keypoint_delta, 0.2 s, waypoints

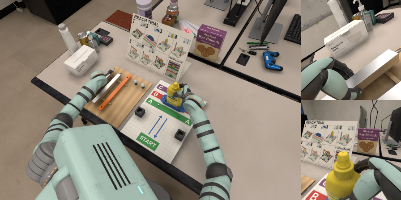R 90 828 557, -58 72 38, 55 -1 84, 68, tips 13 -1 104, 18 79 105, 4 80 106. L -363 938 720, 16 96 24, 83 0 -55, 20, tips 13 -23 104, 18 -55 105, 4 -56 105. Base. Camera 975, -5 85 52, 100 6 0

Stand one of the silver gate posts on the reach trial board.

R518479489497500496501500503t500499499i500500500m499499500 L507476495486501510511500494t501484495i500509497m500506498 B500499500
